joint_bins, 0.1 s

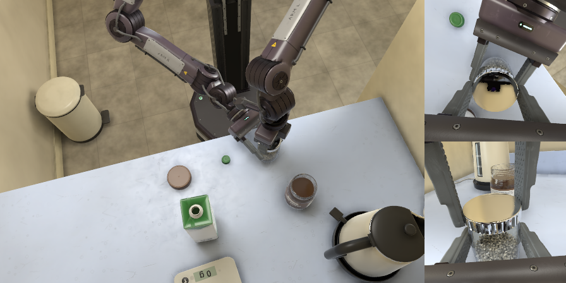R joints 13 33 -56 90 18 -8 -145, 574 -55 51, 86 45 -26, 46 -89 0, 67. L joints 93 -16 -127 43 -64 28 20, 571 -56 100, 0 0 -100, -70 71 0, 64. Torso joints 885. Camera 939 -244 1001, -41 3 -91, 24 97 -7

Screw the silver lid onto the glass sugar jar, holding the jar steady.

128 128 128 128 128 128 128 139 127 128 130 127 127 126 111 127 128
